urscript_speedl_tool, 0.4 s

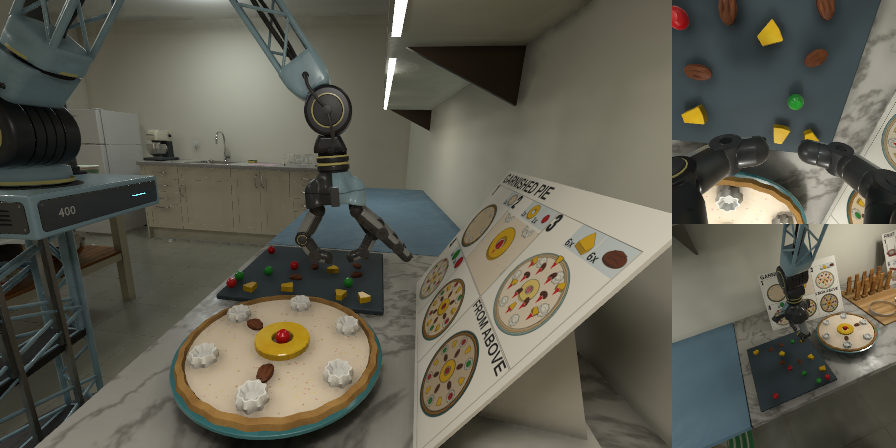R 15 222 565, 10 100 -1, 100 -10 0, 25, tips 0 -26 158, 30 124 157, 0 23 161, -30 125 157. Camera 305, 1 25 97, 100 -3 0

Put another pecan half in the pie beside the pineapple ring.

speedl(in_tool([0.213, 0.066, 0.047, 0.01, 0.01, -0.10]), a=5)
rq_move(213)
set_thumb([0.000, 0.000, 0.000])
set_index([0.000, 0.000, 0.000])
set_middle([0.000, 0.000, 0.000])
set_ring([0.000, 0.000, 0.000])
